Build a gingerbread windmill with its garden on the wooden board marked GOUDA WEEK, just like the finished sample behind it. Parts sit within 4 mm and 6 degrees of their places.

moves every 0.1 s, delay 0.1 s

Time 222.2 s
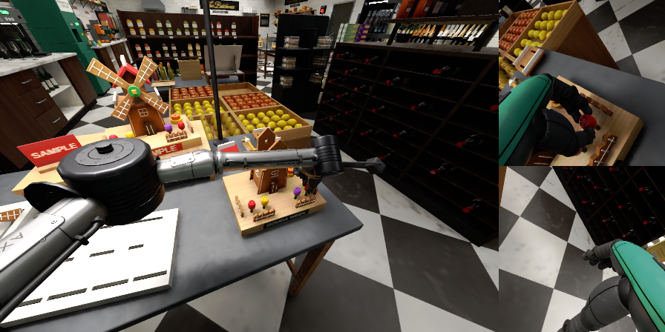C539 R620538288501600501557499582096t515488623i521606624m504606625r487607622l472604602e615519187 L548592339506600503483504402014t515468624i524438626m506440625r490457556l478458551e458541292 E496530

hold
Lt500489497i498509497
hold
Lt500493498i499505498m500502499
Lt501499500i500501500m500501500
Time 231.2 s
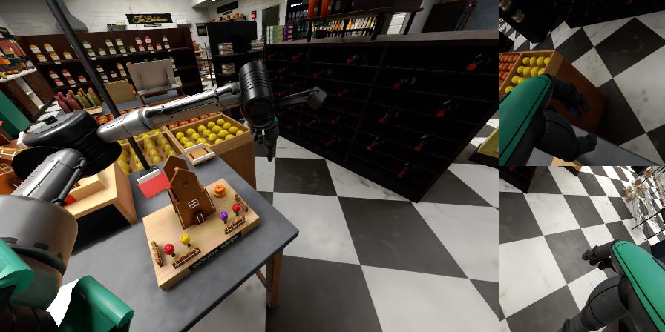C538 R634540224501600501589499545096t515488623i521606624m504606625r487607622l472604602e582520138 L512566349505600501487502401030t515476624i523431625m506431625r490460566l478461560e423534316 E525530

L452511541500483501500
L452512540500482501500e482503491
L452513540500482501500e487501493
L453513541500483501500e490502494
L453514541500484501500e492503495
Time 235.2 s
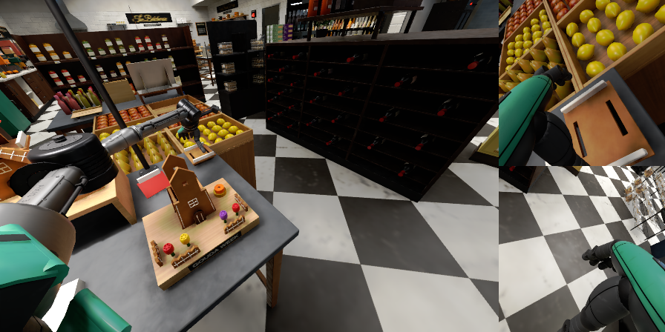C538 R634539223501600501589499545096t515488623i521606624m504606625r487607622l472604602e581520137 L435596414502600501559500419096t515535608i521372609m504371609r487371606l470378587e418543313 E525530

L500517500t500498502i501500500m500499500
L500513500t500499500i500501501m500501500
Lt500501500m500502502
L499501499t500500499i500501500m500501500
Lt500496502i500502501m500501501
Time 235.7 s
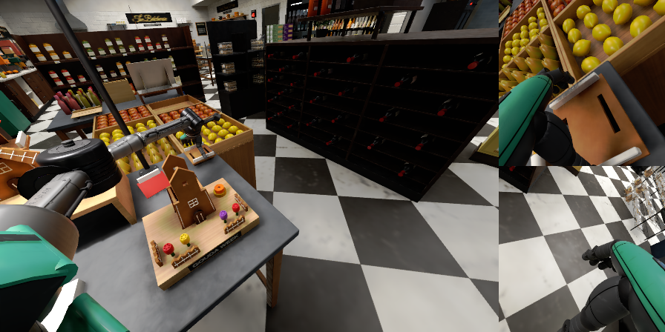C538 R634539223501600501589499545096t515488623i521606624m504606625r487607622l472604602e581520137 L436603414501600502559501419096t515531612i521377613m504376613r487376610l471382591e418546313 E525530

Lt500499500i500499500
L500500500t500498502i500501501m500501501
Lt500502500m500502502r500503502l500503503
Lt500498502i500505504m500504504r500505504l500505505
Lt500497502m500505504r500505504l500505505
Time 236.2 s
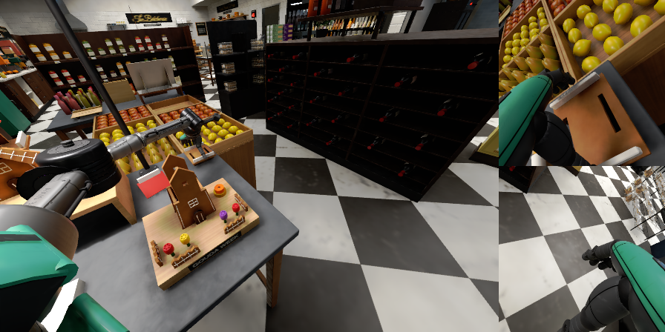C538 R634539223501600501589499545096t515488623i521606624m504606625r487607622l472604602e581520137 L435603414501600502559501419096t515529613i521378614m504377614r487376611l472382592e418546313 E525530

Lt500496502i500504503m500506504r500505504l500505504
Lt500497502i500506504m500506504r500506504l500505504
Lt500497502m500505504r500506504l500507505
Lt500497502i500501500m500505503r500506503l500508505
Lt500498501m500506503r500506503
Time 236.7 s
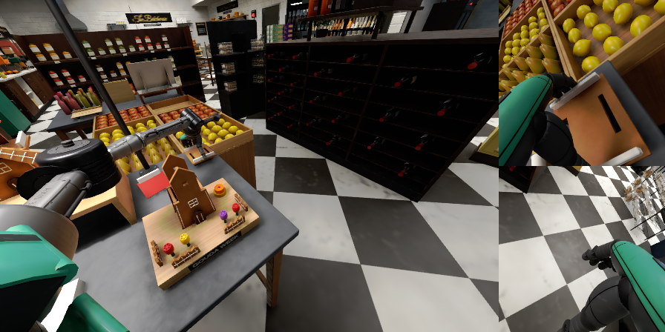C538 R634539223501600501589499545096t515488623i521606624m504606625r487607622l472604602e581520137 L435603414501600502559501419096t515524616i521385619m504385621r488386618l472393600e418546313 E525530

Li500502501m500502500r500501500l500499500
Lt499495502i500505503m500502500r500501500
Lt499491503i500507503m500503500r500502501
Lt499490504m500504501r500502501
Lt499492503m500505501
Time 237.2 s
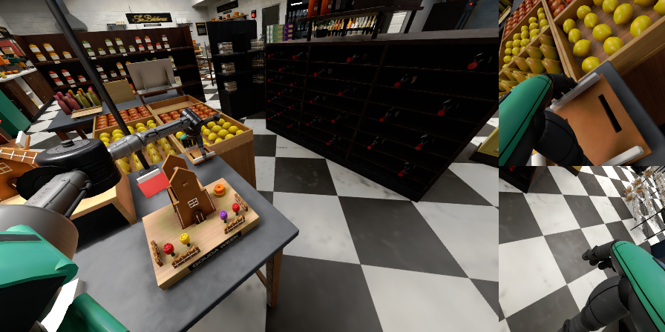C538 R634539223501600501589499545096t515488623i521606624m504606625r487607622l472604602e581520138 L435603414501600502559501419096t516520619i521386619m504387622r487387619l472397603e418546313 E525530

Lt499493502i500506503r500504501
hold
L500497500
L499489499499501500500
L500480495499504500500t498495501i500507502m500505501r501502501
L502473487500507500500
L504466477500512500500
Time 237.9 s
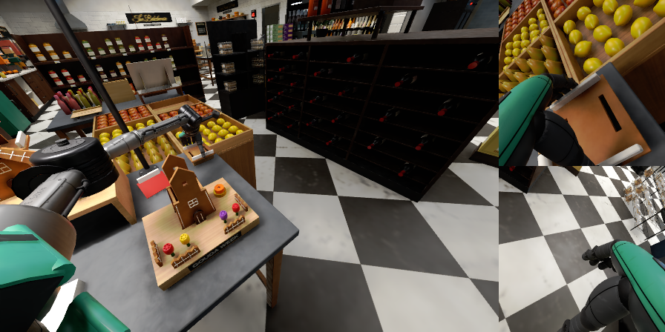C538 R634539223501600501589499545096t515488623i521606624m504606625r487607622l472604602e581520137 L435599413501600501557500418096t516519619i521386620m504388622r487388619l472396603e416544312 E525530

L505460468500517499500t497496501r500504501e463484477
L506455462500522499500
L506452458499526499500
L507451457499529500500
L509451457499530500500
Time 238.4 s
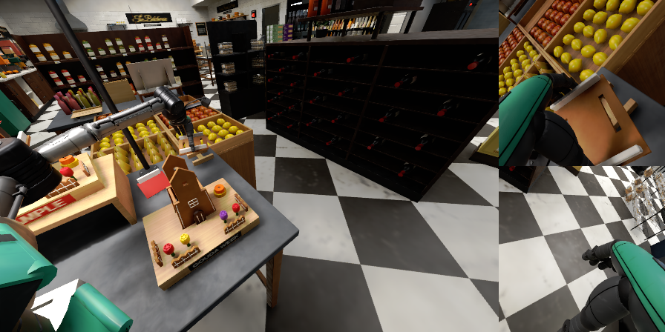C538 R634539223501600501589499545096t515488623i521606624m504606625r487607622l472604602e582520137 L438581399501600502532502405096t515519619i521387620m504388622r487388619l472396603e398538300 E525530

L510452456499532499500
L510453454498533499500
L511456452499533499500
L513460450499532500500
L513466446499531500500
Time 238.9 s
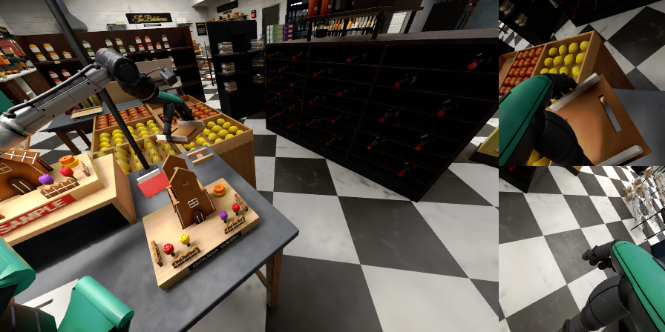C538 R634539223501600501589499545096t515488623i521606624m504606625r487607622l472604602e582520137 L442556375501600501477502403096t515519619i521387620m504388622r487388619l472396603e387535285 E525530

L514473442499530499500
L514484442499527499500
L513494444498523499500
L510502451498519499500e491507478
L508507460499514499500
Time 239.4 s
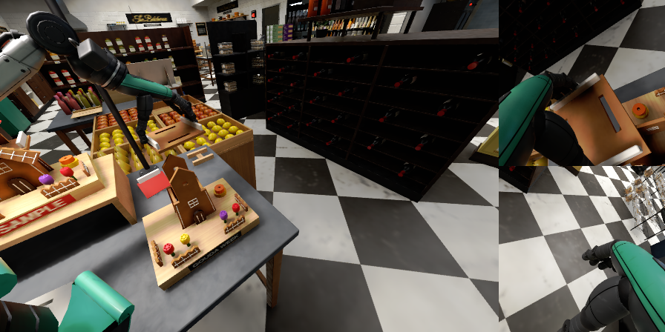C538 R634539223501600501589499545096t515488623i521606624m504606625r487607622l472604602e582520138 L450543344501600501429501430096t515519619i521387620m504388622r487388619l472396603e381535273 E525530

L506509471499509499500
L504510481499505500500t499496501m501506501r500503501
L503507490
L501503496499501500500
hold
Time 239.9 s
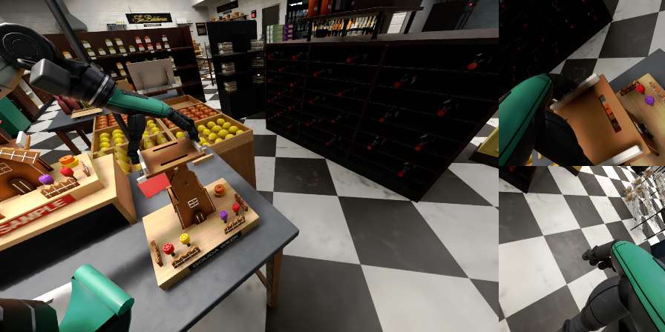C538 R634539223501600501589499545096t515488623i521606624m504606625r487607622l472604602e582520138 L452548330501600501419501441096t515520619i521387620m504388622r487388619l472396603e378537265 E525530

L500500500
hold
L500501500500500499500
L500504500501501498500
L501505499
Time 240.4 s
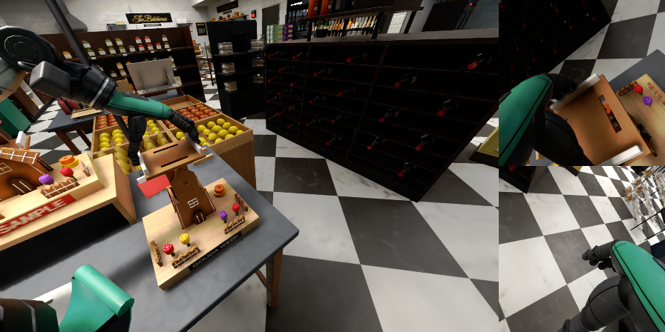C538 R634539223501600501589499545096t515488623i521606624m504606625r487607622l472604602e581520137 L452548330502600500419502442096t515520618i521387620m504388622r487388619l472396603e378538264 E525530

L500502499501501499500
L500500500
hold
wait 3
L500500500
L500502500
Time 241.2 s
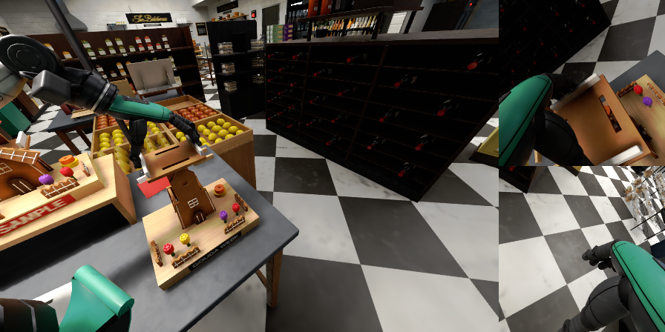C538 R634539223501600501589499545096t515488623i521606624m504606625r487607622l472604602e582520137 L453550330503600501418503443096t515520618i521387620m504388622r487388619l472396603e378538262 E525530

L500503500
L500504500
L500505500
L500506500
L500505500
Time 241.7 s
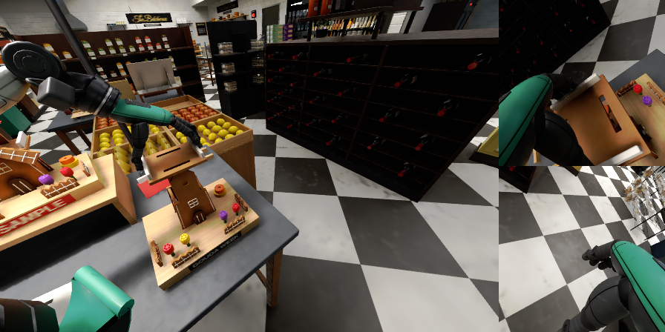C538 R634539223501600501589499545096t515488623i521606624m504606625r487607622l472604602e582520137 L453552330503600501418503443096t515520618i521387620m504388622r487388619l472396603e378538262 E525530

L500505500
L499505500
L499505500
L500505499
L501506499
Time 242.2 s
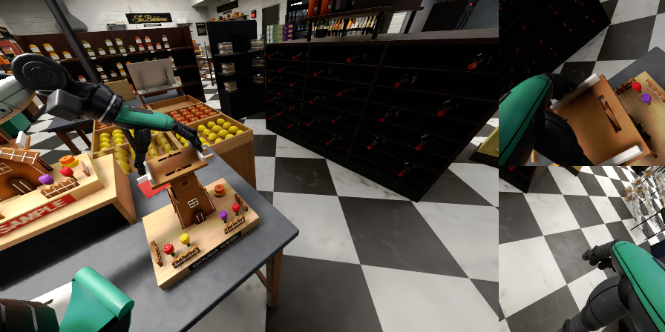C538 R634539223501600501589499545096t515488623i521606624m504606625r487607622l472604602e581520137 L452554330503600501418503443096t515520618i521387620m504388622r487388619l472396603e377538260 E525530

L501506500
L500505500
L500505500
L500505500
L500505500
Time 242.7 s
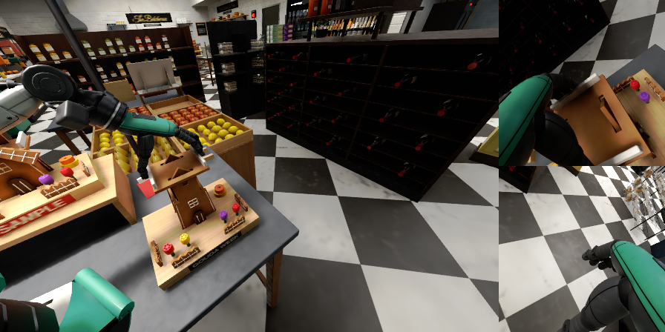C538 R634539223501600501589499545096t515488623i521606624m504606625r487607622l472604602e581520137 L453558330503600501418503443096t515520618i521387620m504388622r487388619l472396603e377538259 E525530

L500505500
L500505500
L500505500
L500506500
L500506499t499496501i499504502m500506502r501503501
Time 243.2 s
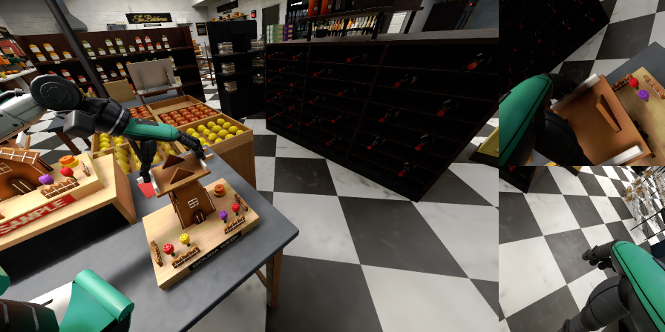C538 R634539223501600501589499545096t515488623i521606624m504606625r487607622l472604602e581520137 L453561330503600501418503443096t515520618i521387620m504388622r487389619l472396603e377538258 E525530

L500505499
L500505500
L500505500
L500505500
L500505500
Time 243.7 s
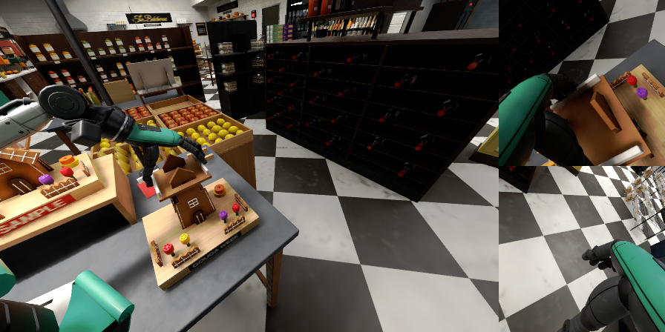C538 R634539223501600501589499545096t515488623i521606624m504606625r487607622l472604602e581520137 L453564330503600501418503443096t515520618i521387620m504389623r488389619l472396603e377538257 E525530

L500505500
L500505500
L500506500e499504498
L500506499
L500505499
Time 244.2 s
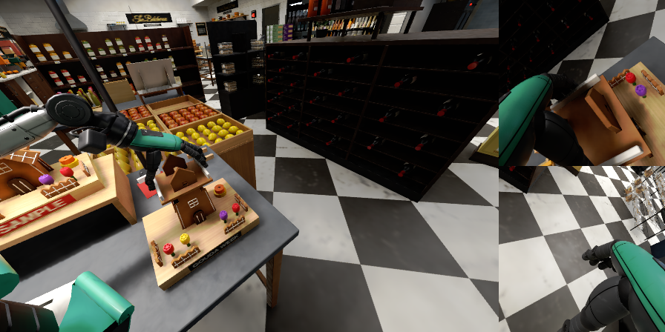C538 R634539223501600501589499545096t515488623i521606624m504606625r487607622l472604602e581520137 L453567330503600501418503443096t516520618i521387620m504389623r488389619l472396603e377539256 E525530

L500505500
L500505500
L500505500
L500505500
L500505500
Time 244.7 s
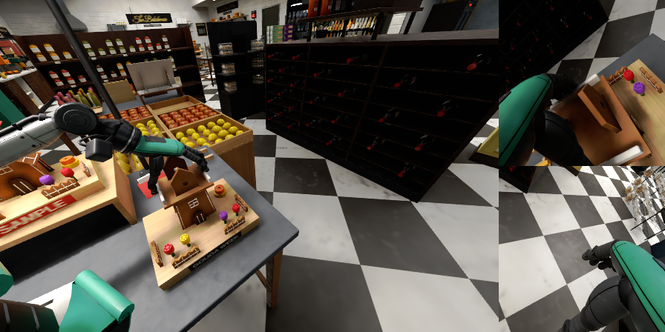C538 R634540224501600501589499545096t515488623i521606624m504606625r487607622l472604602e582520137 L453570330503600501418503443096t516520618i521387620m504389623r488389619l472396603e377539255 E525530

L500505499
L500505499
L500505500
L500506500i500504502m500505501r500504501
L500506500
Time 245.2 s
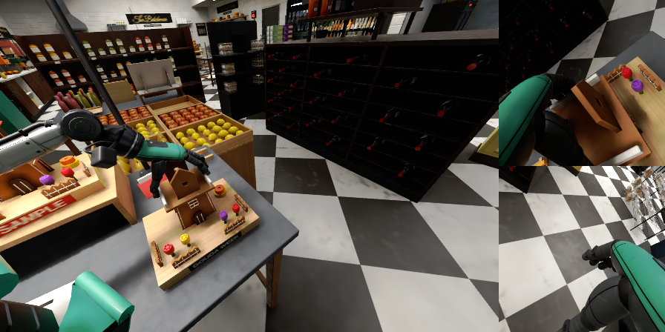C538 R634540224501600501589499545096t515488623i521606624m504606625r487607622l472604602e582520138 L453573330503600501418503443096t516520618i521387620m504389623r488389619l472396603e377539255 E525530

L500504500
L500499500
hold
hold
hold
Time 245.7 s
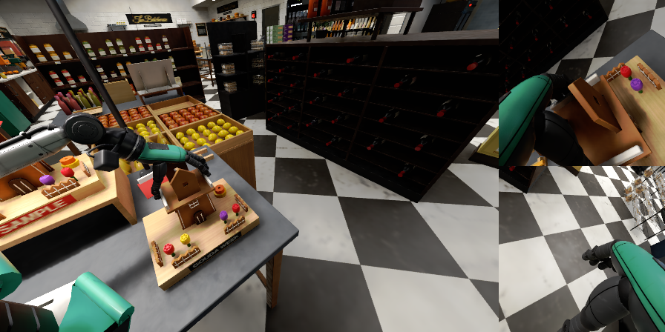C538 R634540224501600501589499545096t515488623i521606624m504606625r487607622l472604602e581520138 L453574330503600501418503443096t516520618i521387620m504389623r488389619l472396603e377539254 E525530

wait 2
Lt497496502i500504501m500504501r500502501
L501500500t499498501i500502501m500502501r500501500l500499500
Lt500500499i500499500m500499500r500500499
Lt499501499i500499499m500499499r500499499
L500500500t501502499i500498499m500498498r500498499l500499499
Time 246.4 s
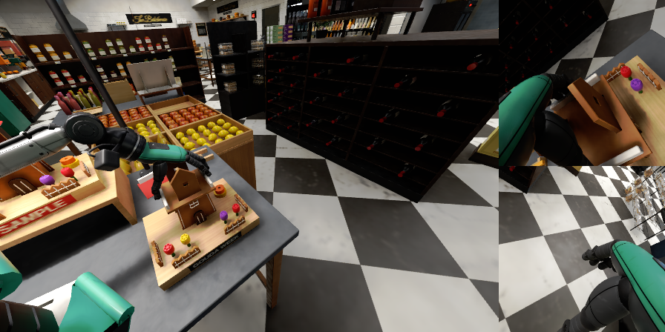C538 R634540224501600501589499545096t515488623i521606624m504606625r487607622l472604602e582520138 L453574330503600501418503443096t516522618i521385620m504387623r487388618l472396602e377539255 E525530

Lt501502499i500498498m500498498r500498499l500498499
Lt503504498i500495497m500495497r500495497l500495497
Lt500510493i500491493m500489492r500489492l500488491
Lt497510491i500490492m500488491r500488492l499485487
Lt498505495m500492493r500491493
Lt499501498l499494493
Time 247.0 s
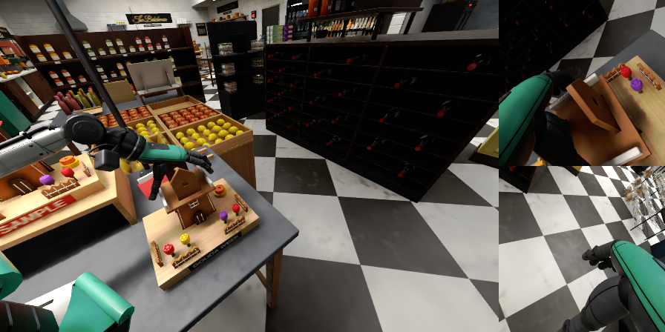C538 R634540224501600501589499545096t515488623i521606624m504606625r487607622l472604602e582520138 L453575330503600501418503443096t516533611i521376612m504376614r487377611l471384593e377539254 E525530

hold
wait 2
Ll499497497
hold
L499500500
hold
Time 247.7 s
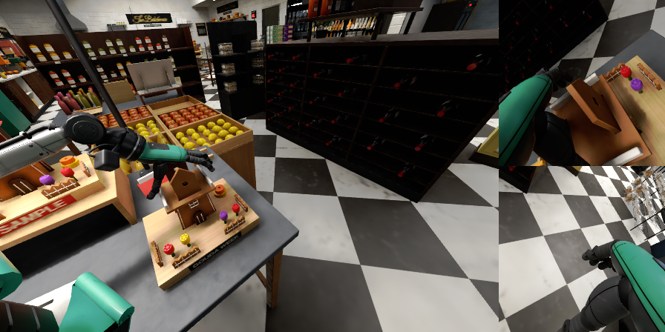C538 R634540224501600501589499545096t515488623i521606624m504606625r487607622l472604602e582520138 L453575330503600501418503443096t515534609i521373610m504373611r487372607l470378587e377539254 E525530

L499500500
hold
hold
L500490500
L499481500
L499477501
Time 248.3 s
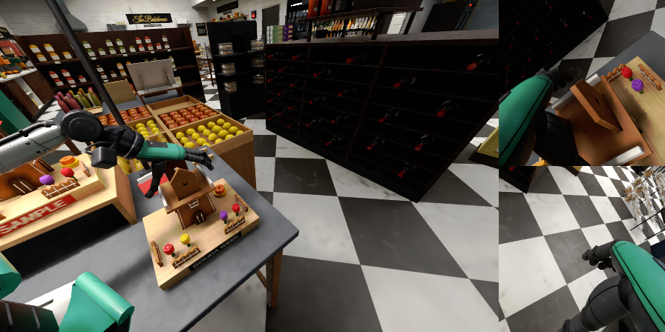C538 R634540224501600501589499545096t515488623i521606624m504606625r487607622l472604602e582520138 L453572330503600501418503443096t515534609i521373610m504373611r487372607l470377586e377539254 E525530

L497479504499500501500
L489484512497500503500
L480491521493499505500
L471499531488498509500
L465505538484497512500
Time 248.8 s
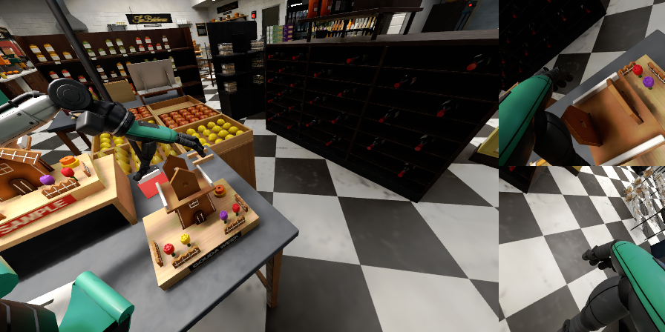C538 R634540224501600501589499545096t515488623i521606624m504606625r487607622l472604602e581520138 L446564336498600494419495442096t515534609i521373610m504373611r487372607l470377586e378538261 E525530

L464512539480497514500
L467517535479496515500
L472520528483497513500
L477519522489498509500
L483515515494499506500
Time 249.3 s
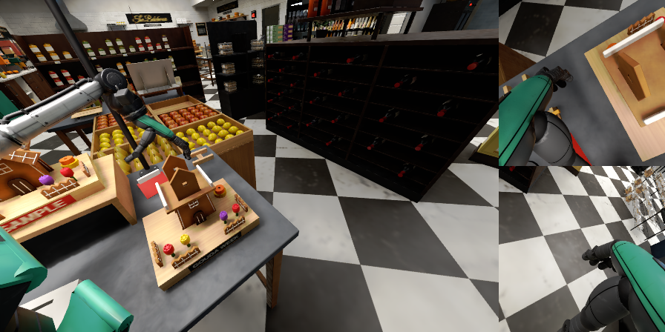C538 R634540224501600501589499545096t515488623i521606624m504606625r487607622l472604602e581520137 L429571352479590462427460445096t515534609i521373610m504373611r487372607l470377586e386536284 E525530

L488512510497500504500
L494507505
hold
hold
hold
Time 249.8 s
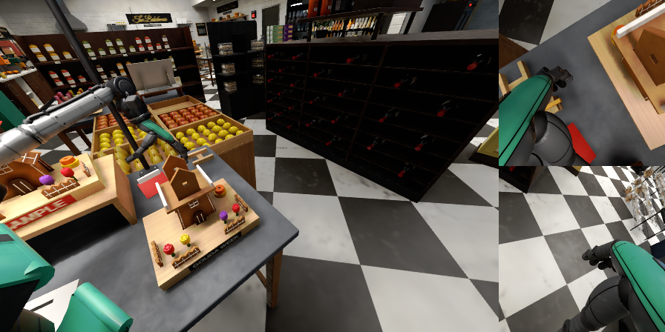C538 R634540224501600501589499545096t515488623i521606624m504606625r487607622l472604602e582520137 L425575356475587458429454447096t515534609i521373610m504373611r487372607l470377586e389536289 E525530

B503500500
B511500499
B521501498
B529502498
B533502498
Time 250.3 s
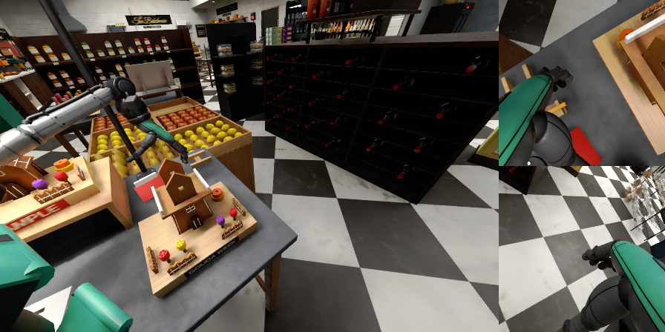C537 R634540224501600501589498545096t515488623i521606624m504606625r487607622l472604602e582520139 L425575356475588459429455446096t515534609i521373610m504373611r487372607l470377586e390537290 E525530

B531501498
B525501498
L499497497500500500500 B515500499
hold
hold
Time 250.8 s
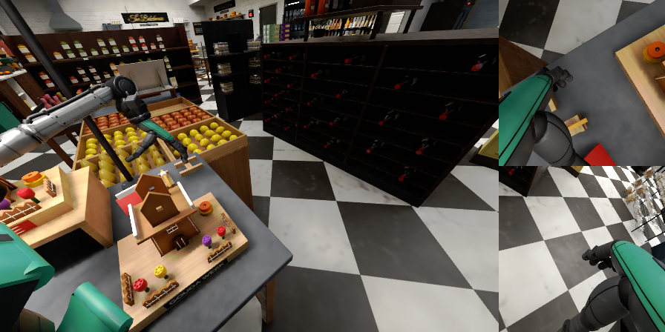C538 R634540223501600500589499545096t515488623i521606624m504606625r487607622l472604602e581520137 L425575356475587458429454447096t515534609i521373610m504373611r487372607l470377586e389536288 E525530

hold
hold
hold
hold
hold
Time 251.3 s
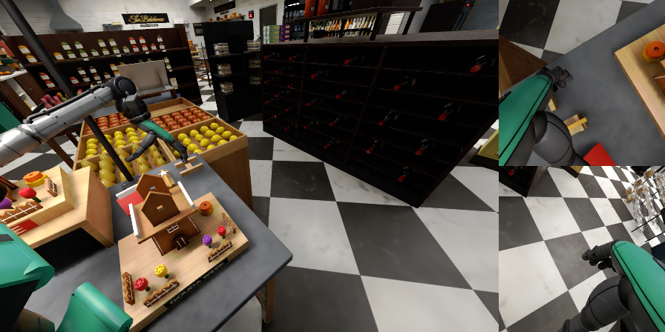C538 R634540224501600501589499545096t515488623i521606624m504606625r487607622l472604602e582520137 L425575356475587458429454447096t515534609i521373610m504373611r487372607l470377586e389536289 E525530

hold
Lt500499501i500501501m500501500
Lt500495504i498506505m500515504r500509504l500501502
Lt502489509i496513510m500557499r500544508l501518514
Lt501484512i495518512m501572479r501578485l505559516
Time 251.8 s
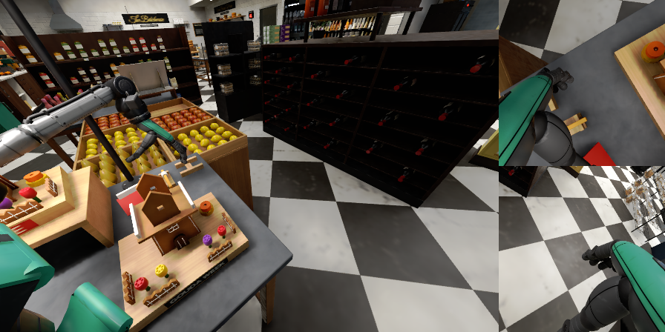C538 R634540224501600501589499545096t515488623i521606624m504606625r487607622l472604602e582520137 L425575356475587458429454447096t515531611i520376613m504384614r487380610l470379588e389536289 E525530

Lt500484510i496516509m503559459r502570462l508578487
Lt501490505m501527467r498538457l507558457
Lt499495502m501507487r500509476l503522460
Lm501502495r501501490l501502484
Lr501501496l501500498
